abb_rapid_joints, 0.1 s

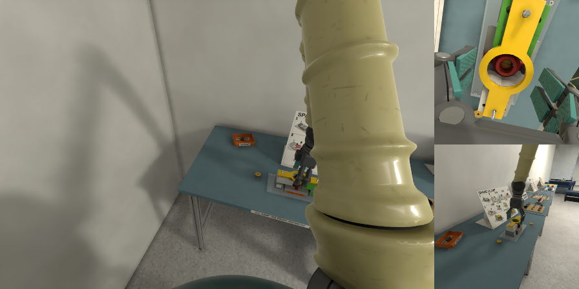R joints 139 11 -43 125 50 -27 44, 460 -579 101, 0 0 -100, -76 65 0, 88. Torso joints 687. Base. Camera 129 -35 697, 71 -30 -63, -39 -92 0
MoveAbsJ [139.4,11.0,-43.2,124.6,49.7,-26.5,43.9], vmax, fine, tool0;
g_MoveTo 88.2;
Set_torso [687.5];
Set_base [0.0,0.0,0.0];

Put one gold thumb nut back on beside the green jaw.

MoveAbsJ [141.9,9.9,-45.3,125.4,46.4,-28.0,41.1], vmax, fine, tool0;
